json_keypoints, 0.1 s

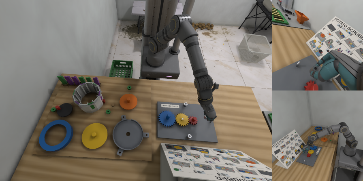R 540 267 944, -7 18 -98, 94 34 0, 6, tips 13 27 104, 13 53 105, 5 37 53. Base. Camera 830 -87 1621, -53 -4 -85, -8 100 0
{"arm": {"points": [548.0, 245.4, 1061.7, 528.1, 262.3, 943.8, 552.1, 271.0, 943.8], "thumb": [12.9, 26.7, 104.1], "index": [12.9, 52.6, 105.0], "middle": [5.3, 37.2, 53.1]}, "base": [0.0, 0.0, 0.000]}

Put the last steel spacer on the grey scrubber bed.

{"arm": {"points": [549.1, 299.9, 1044.9, 529.0, 315.8, 927.2, 546.6, 325.5, 927.3], "thumb": [14.5, 41.1, 99.0], "index": [15.2, 37.8, 99.9], "middle": [5.2, 37.2, 53.1]}}
